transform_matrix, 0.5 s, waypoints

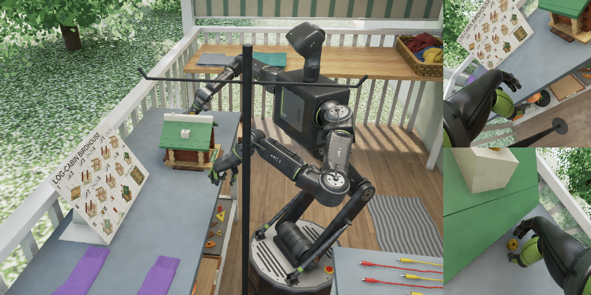R 412 -441 34, 0 1 -100, 98 -22 -1, 42, tips 15 18 124, 24 75 125, 6 75 125, -10 40 66, -21 39 59. L 463 131 131, 3 3 -100, -84 54 -1, 37, tips 15 -21 124, 24 -73 125, 7 -73 125, -10 -40 66, -21 -39 60. Base. Camera 881 1113 942, -33 -78 -53, -92 40 -3
right matrix: 0.217 0.976 -0.004 0.412 0.976 -0.217 0.014 -0.441 0.013 -0.007 -1.000 0.034; gripper: 0.042; thumb: 0.015 0.018 0.124; index: 0.024 0.075 0.125; middle: 0.006 0.075 0.125; ring: -0.010 0.040 0.066; little: -0.021 0.039 0.059
left matrix: -0.544 -0.839 0.025 0.463 -0.838 0.545 0.028 0.131 -0.038 -0.006 -0.999 0.131; gripper: 0.037; thumb: 0.015 -0.021 0.124; index: 0.024 -0.073 0.125; middle: 0.007 -0.073 0.125; ring: -0.010 -0.040 0.066; little: -0.021 -0.039 0.060
base: 0.000 0.000 0.000

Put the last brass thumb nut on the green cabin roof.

right matrix: 0.218 0.976 -0.002 0.412 0.976 -0.218 0.014 -0.441 0.014 -0.005 -1.000 0.025; little: -0.021 0.039 0.060
left matrix: -0.544 -0.839 0.026 0.463 -0.838 0.545 0.028 0.132 -0.038 -0.007 -0.999 0.131; ring: -0.010 -0.040 0.065
